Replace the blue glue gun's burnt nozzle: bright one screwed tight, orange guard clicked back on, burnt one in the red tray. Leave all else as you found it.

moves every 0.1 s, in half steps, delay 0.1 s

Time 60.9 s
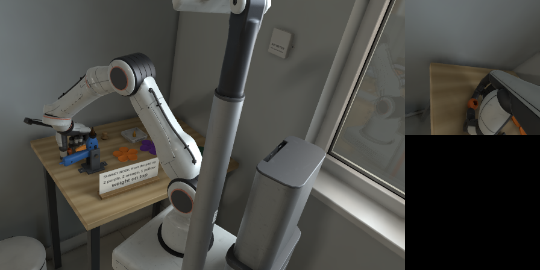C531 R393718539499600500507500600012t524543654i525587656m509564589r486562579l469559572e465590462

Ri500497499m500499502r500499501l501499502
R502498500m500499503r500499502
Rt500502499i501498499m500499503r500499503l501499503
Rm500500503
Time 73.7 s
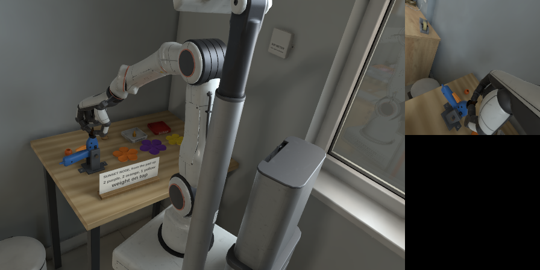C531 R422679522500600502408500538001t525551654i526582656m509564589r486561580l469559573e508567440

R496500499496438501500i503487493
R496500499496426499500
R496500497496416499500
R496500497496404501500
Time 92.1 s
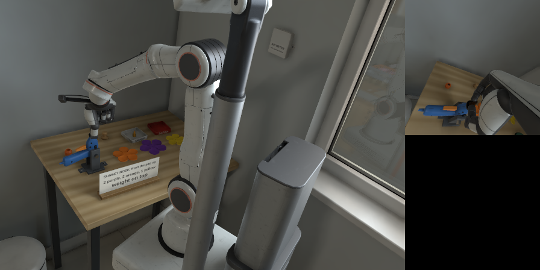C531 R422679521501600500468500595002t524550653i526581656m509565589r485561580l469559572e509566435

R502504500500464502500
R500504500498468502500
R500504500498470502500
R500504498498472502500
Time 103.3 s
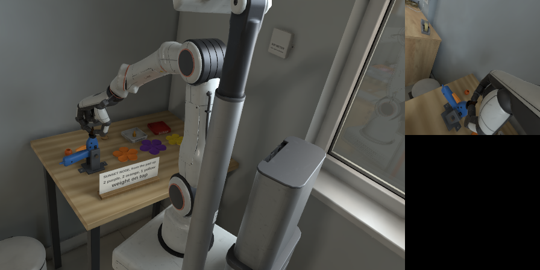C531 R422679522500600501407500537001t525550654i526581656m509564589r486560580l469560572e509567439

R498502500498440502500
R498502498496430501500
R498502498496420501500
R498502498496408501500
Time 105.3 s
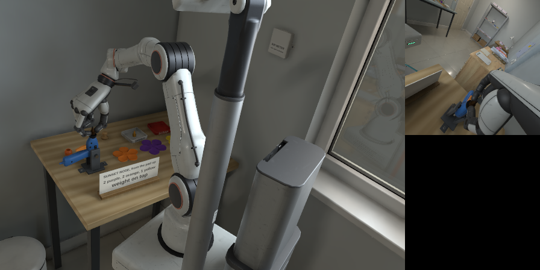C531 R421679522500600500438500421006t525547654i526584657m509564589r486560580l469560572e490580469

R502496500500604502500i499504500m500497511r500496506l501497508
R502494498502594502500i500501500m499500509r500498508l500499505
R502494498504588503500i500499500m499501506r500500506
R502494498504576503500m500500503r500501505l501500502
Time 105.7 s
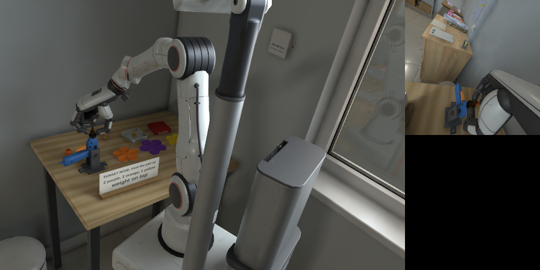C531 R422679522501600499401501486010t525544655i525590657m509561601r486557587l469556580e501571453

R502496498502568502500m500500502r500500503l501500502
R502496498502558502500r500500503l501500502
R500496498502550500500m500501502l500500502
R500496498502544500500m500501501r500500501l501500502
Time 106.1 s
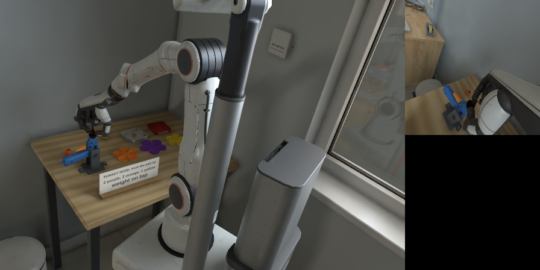C531 R422679522500600499409500541010t525544655i525590657m509561604r486557593l469556582e508567441

R500498498502540500500
R500496498502536500500l501499501
R500496500502532500500
R500498500500530498500
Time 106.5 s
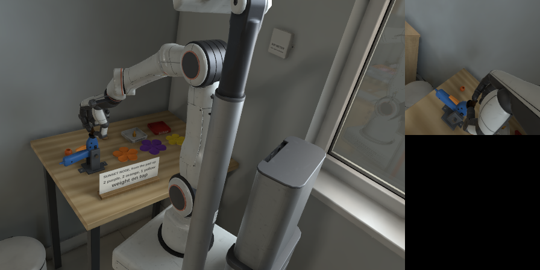C531 R423679522499600500425500566010t525544655i525589657m509562605r486557594l470556584e511566436

R500500498500530498500
R500498500500530500500
R500496500500532500500
R500496500500536498500
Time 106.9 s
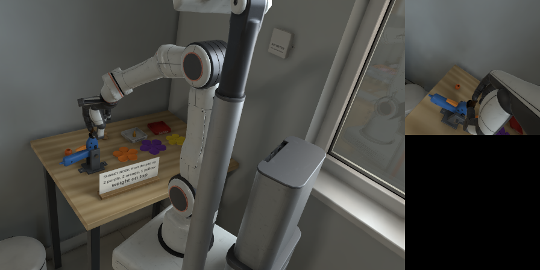C531 R423679522499600499441500581010t525544655i525589657m509562605r486557594l470555584e511566434

R502498500502538498500
R502498500502544498500
R502498500500554500500
R500498500500560500500
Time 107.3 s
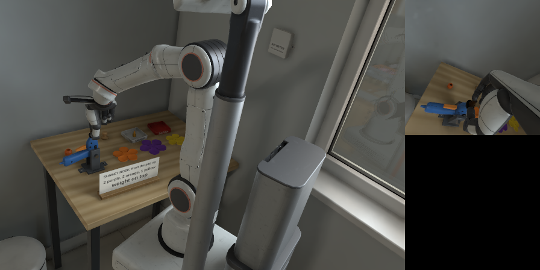C531 R423679521499600500469500595010t525544655i525589657m509562605r486557594l470555584e510566434

R500498498500572498500
R500498498501586496500
R498500498500594498500
R499502496498598498500
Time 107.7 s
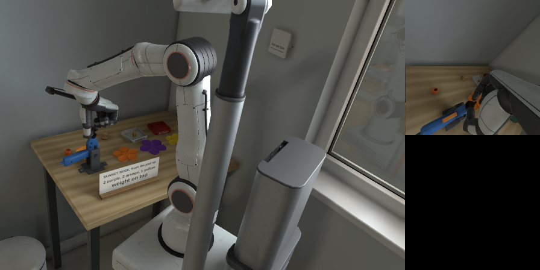C531 R423678521498600500527500596010t525544655i525589657m509562605r486557594l470555584e501568439

R499502494496602497500
R499502494496606497500
R499502496496606497500
R496502497496610497500
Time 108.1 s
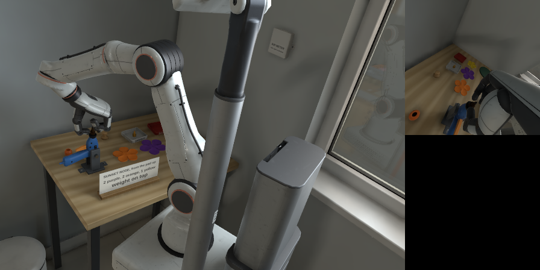C531 R422678521498600501587501549010t525544655i525589657m509562605r486557594l470555584e482575448

R496502497496610499500
R498502498496610501500
R498502500496608501500
R498502500496608501500
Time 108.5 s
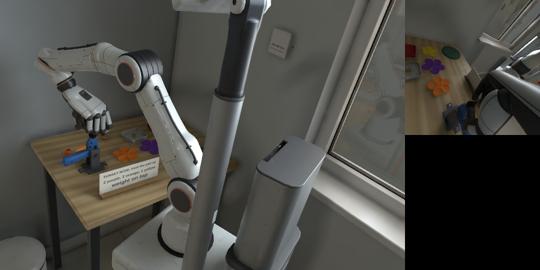C531 R422678521500600502595501468010t525544655i525589657m509562605r486557594l470555584e469587463

R498502500496606501500
R498498500497598504500
R498498500497588504500
R500496500497556504500
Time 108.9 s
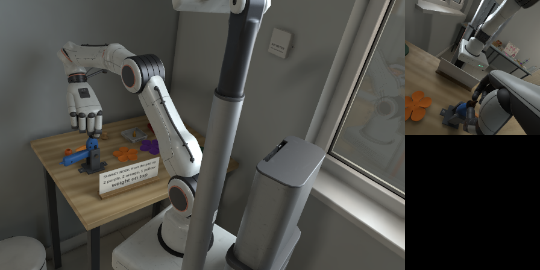C531 R421679521501600501553501415010t525544655i525589657m509562605r486557594l470555584e470594474

R500496500
hold
hold
hold
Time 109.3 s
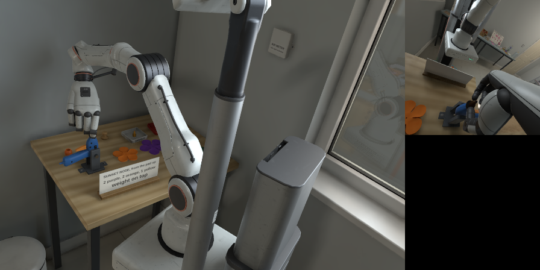C531 R421679521500600500531500405010t525544655i525589657m509562605r486557594l470555584e473593476

hold
Rt500505500i501495500
R501498496500498502500
Ri500495500
R502498498500496500500t499503500i500495500
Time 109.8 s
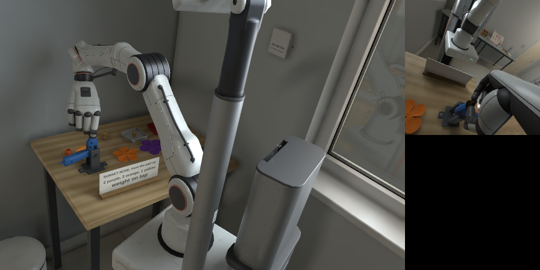C531 R421679521499600500532500405004t525548655i526585657m509562605r486557594l470555584e473593476

Rt499497500i500495500
R500500498500498500500t500498499i500499499
R500500498500498500500t501503498i501496497m500500499r500500499l500501499
R502500500500490500500t501509496i502492495m500500495r500500496l501501497
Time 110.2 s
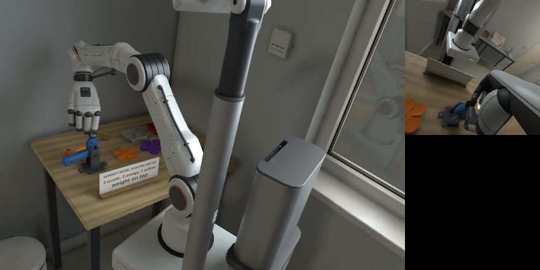C531 R421679521499600500534500406004t524547655i525583657m509562605r486557594l470555584e473593476

R502498500500458500500t501512495i502489494l501501496
R502498498500426500500m500500495r500500496l501501496
R504498499502408500500i502489495m500500496r500500496l501501496
R504498499502396500500m500500496r500500496
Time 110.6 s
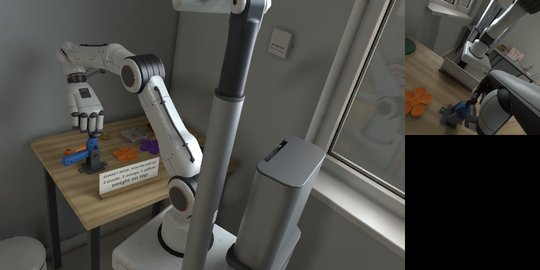C531 R421679520498600499567501426000t525551653i526582656m509562599r486557589l470557580e470593474

R504498499502392498500m500500496r500501496l500501497
R506498501502390498500m500500496r500501496l500501497
R506498501502392498500m500500496r500501496l500501497
R506498501502392498500m500500496r500501496l500501497
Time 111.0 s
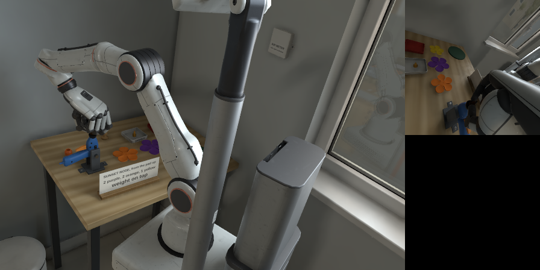C531 R422679520498600499600502499000t524551653i526582656m509562594r486558584l470558576e470586461

R504498503502392498500
R504498503502394500500m500501497r499502498l500501498
R504498503502396500500
R504498503502398500500
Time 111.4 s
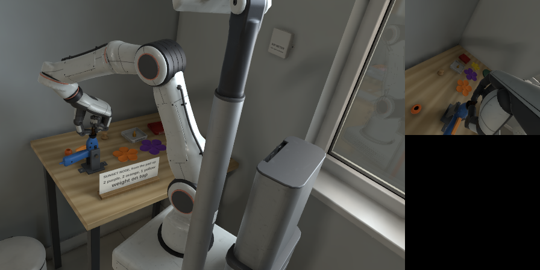C531 R423679520499600499568501573001t524550653i526581656m509563590r486559581l469559573e484574448

R501498504502402502500m500501499r500502499
R501498504501406504500
R502498502501412504500
R500500502502428502500
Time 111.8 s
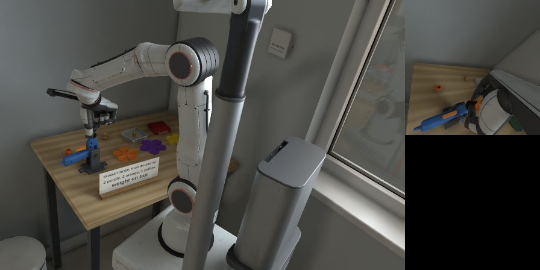C531 R423679521500600499508501600001t524550653i526581656m509564589r486561580l469559572e502567438

R500500500502440502500
R500500500499448504500
R500500500499458504500
R500500500500464502500
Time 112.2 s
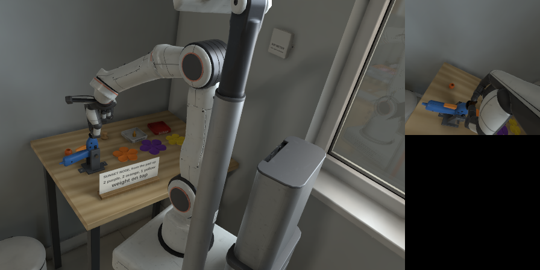C531 R423679522500600500459500591001t524550653i526582656m509564589r486561580l469559572e510566434

R500500500500468502500
R500500500498470502500
R500500500498472502500
R500500498500472502500
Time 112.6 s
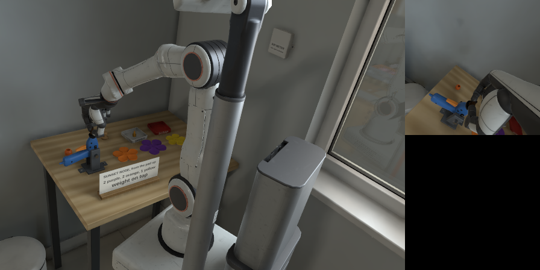C531 R422678522500600500434500575001t524550653i526582656m509564589r486561580l469559572e511566434

R500500498500470502500
R500500498500468500500
R500500498498466500500t503509497i502489494
R500500498498464502500
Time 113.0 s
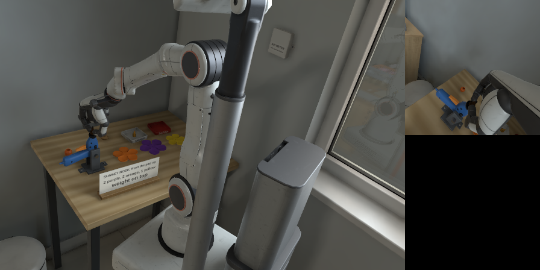C531 R422678522500600501420499560001t524550653i526582656m509564589r486561580l469559572e511566436

R498500498500458502500
R498500498500452502500
R498500498498446502500
R498500498498440502500
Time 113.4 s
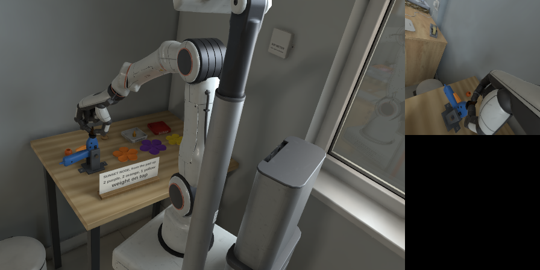C531 R422678522499600501405499532001t525550654i526581656m509564589r486561580l469559572e508567441

R498500498500428500500
R498500498500416500500
R498500498498408500500
R500500498498400500500
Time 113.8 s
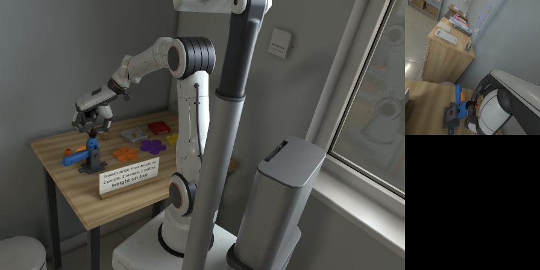C531 R421678522499600501405499470002t525550654i526581656m509564589r486561580l469559572e501571454

R501500496498398500500
R501500496498398498500
R500500498498420498500
R502498498498464498500
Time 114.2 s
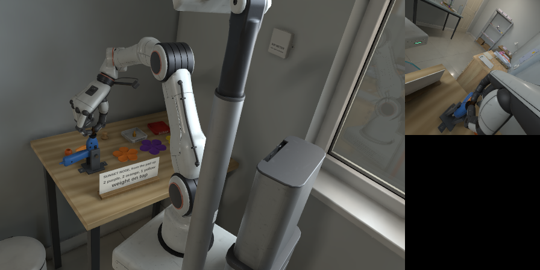C531 R421678521498600501451499413002t525550654i526581656m509564589r486561580l469559572e489580470

R502492498499492496500
R502488500
R502484500
R502476500
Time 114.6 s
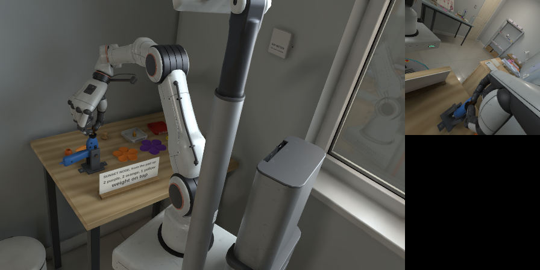C531 R421677521499600500459499409002t526550654i526581656m509564589r486561580l469559572e486583473

R502478498
hold
R502498500
hold
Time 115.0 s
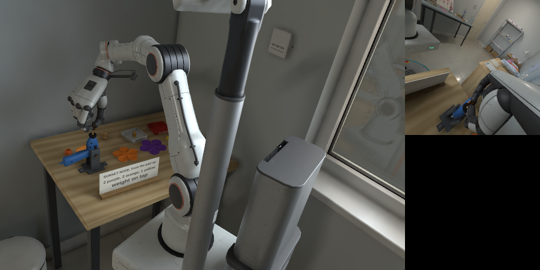C531 R421674521499600500459499409002t526550654i526581656m509564589r486561580l469559572e487583472

hold
R506490503500506500500t500509497i501491496
R510484512500516500500t500508497
R518488523500524500500i501492496
